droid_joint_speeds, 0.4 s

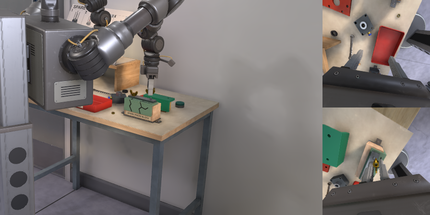R joints 123 -3 -127 101 -47 26 42, 484 -23 131, 0 -1 -100, -49 -87 1, 16. L joints 135 41 -124 132 -66 23 109, 406 281 198, 0 0 -100, -92 -39 0, 75. Torso joints 665. Base. Camera -547 -1455 649, 58 75 -32, 80 -59 7

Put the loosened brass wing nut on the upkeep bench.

[0.13, 0.09, 0.03, 0.56, 0.13, -0.26, -0.79, 1.00, 0.00, 0.00, 0.00, -0.01, 0.00, 0.00, -0.01, 0.32, 0.000, 0.000, 0.000, 0.000]
